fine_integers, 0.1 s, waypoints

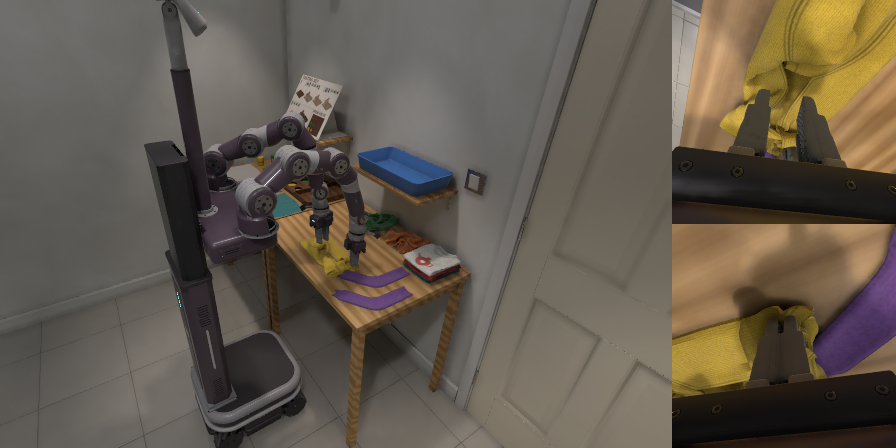R 466 -174 25, -4 2 -100, -19 -98 -1, 3. L 389 -49 99, 2 -6 -100, 96 27 1, 28. Base. Camera -306 -1193 951, 48 72 -50, 84 -54 2
46648,-17408,2527,-31142,3058,720,314,38903,-4949,9876,18673,24577,-496,2821,0,0,0

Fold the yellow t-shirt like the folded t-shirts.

46646,-17355,2554,-31144,2988,717,34,38019,-6493,9922,15616,26407,-620,2821,2,40,2
